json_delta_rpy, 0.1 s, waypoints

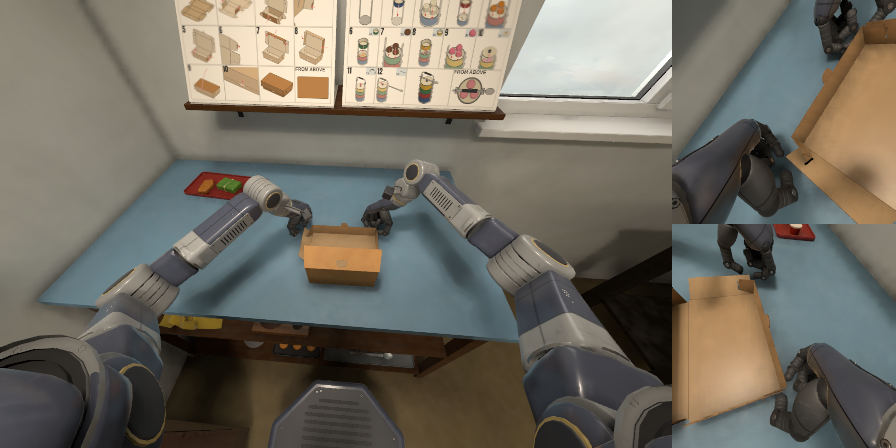R 583 -89 11, -43 -1 -90, 61 73 -30, 9, tips 17 30 106, 18 65 108, 6 43 74, -10 40 66, -21 39 59. L 579 155 15, -9 6 -99, -91 41 10, 10, tips 17 -30 106, 17 -65 108, 6 -43 74, -9 -40 65, -21 -39 59. Base. Head 4 48. Camera 113 6 574, 67 5 -74, 7 -100 0

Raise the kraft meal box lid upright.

{"right": {"position": {"x": -0.3, "y": -1.0, "z": 0.3}, "rotation": {"roll": -0.2, "pitch": -0.2, "yaw": 0.0}, "grip": 0.09, "thumb": {"thumb_x": 0.0, "thumb_y": 0.3, "thumb_z": 0.0}, "index": {"index_x": -0.2, "index_y": -0.7, "index_z": 0.5}, "middle": {"middle_x": -0.1, "middle_y": 0.2, "middle_z": -0.3}, "ring": {"ring_x": 0.0, "ring_y": 0.0, "ring_z": -0.1}, "little": {"little_x": 0.3, "little_y": 0.1, "little_z": -0.5}}, "left": {"position": {"x": 1.6, "y": 0.1, "z": -9.9}, "rotation": {"roll": 0.8, "pitch": 0.1, "yaw": 2.4}, "grip": 0.11, "thumb": {"thumb_x": -0.1, "thumb_y": 0.5, "thumb_z": 0.4}, "index": {"index_x": -0.2, "index_y": 0.1, "index_z": 0.5}, "middle": {"middle_x": 0.0, "middle_y": 0.0, "middle_z": -0.5}, "ring": {"ring_x": 0.0, "ring_y": 0.0, "ring_z": -0.3}, "little": {"little_x": 0.3, "little_y": 0.1, "little_z": -0.1}}, "base": {"forward": 0.9, "left": -0.4, "turn_left": 0.0}, "head": {"pan": -0.4, "tilt": 0.0}}
